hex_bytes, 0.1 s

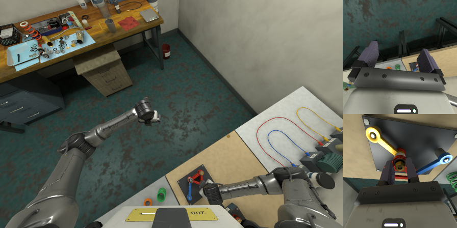R 208 848 -162, 0 100 0, -67 0 -74, 29. L -124 662 215, 0 100 0, 100 0 1, 94. Base. Camera 928, 0 93 37, 100 0 0

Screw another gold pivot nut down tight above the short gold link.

8008008007F68077B3D69800800800800800800000800800800
